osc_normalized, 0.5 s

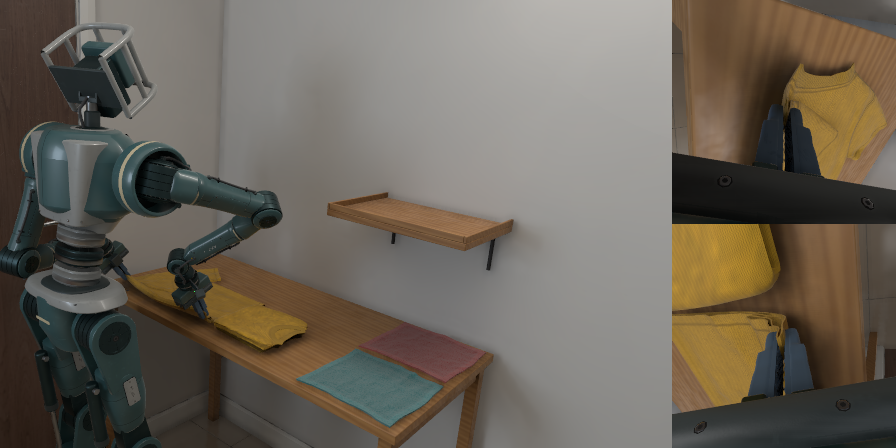R 313 -112 40, 45 -2 -89, -89 8 -45, 4. L 341 317 40, 58 -3 -81, 81 -5 58, 4. Base. Camera -790 -1308 754, 81 54 -24, 57 -82 8

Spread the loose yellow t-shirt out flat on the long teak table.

[-0.071, 0.005, -0.063, -0.010, 0.013, 0.010, 0.96, -0.067, 0.002, -0.059, 0.001, 0.009, 0.002, 0.96, 0.000, 0.000, 0.000]
